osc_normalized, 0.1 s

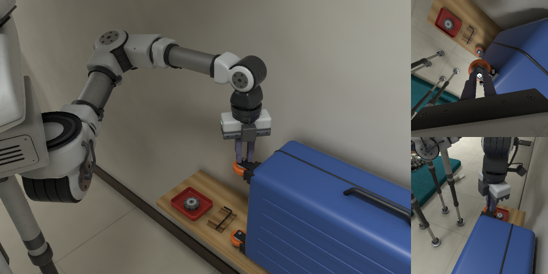R 658 -19 344, 1 0 -100, 95 -32 1, 16. Base. Camera 285 -598 878, 34 75 -57, 90 -43 -2

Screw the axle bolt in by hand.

[0.000, -0.003, 0.003, -0.011, -0.003, 0.293, 1.00, 0.000, 0.000, 0.000]
